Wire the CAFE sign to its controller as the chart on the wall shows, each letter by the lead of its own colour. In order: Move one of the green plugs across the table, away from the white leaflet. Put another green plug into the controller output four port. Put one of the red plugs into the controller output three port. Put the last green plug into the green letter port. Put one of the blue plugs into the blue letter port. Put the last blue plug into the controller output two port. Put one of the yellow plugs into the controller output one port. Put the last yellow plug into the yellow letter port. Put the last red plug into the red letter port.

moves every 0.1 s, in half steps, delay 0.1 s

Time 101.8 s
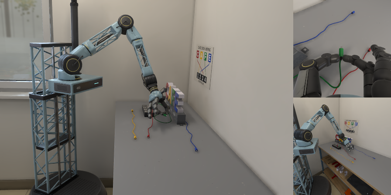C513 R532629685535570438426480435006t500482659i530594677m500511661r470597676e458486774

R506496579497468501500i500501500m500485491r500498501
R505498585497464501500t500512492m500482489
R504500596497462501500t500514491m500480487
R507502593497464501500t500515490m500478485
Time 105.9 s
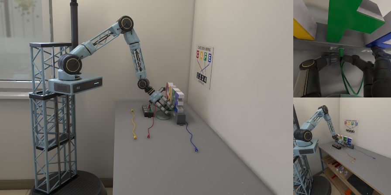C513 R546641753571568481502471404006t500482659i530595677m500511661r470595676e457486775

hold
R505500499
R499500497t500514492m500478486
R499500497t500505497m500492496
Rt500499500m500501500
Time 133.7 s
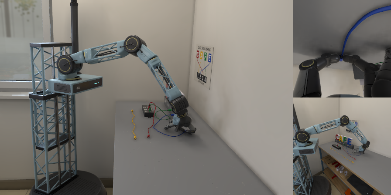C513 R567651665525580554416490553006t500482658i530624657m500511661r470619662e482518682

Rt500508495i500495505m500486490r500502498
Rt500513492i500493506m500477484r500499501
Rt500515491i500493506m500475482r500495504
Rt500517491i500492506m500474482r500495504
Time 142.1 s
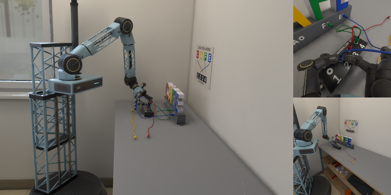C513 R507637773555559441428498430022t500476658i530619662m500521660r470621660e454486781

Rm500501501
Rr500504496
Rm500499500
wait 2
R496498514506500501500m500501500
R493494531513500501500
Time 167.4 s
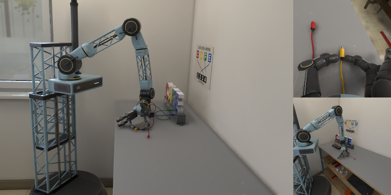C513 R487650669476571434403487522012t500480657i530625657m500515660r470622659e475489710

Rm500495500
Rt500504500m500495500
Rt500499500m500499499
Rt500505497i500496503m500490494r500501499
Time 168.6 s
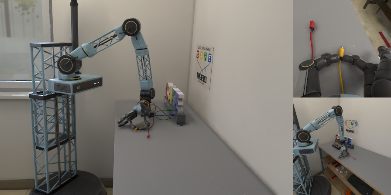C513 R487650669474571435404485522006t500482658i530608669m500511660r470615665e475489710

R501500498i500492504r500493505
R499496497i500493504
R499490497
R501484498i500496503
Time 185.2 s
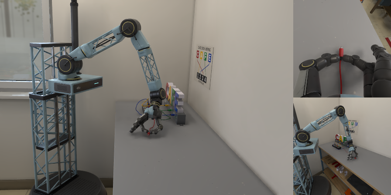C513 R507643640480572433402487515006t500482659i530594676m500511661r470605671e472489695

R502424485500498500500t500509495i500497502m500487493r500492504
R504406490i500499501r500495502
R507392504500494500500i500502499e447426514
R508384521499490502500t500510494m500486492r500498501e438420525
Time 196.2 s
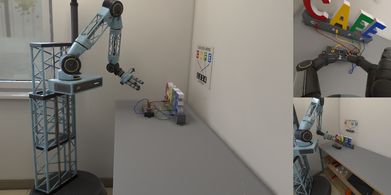C513 R489608782578560485509465407025t500475658i530623659m500523660r470624657e437457756

done
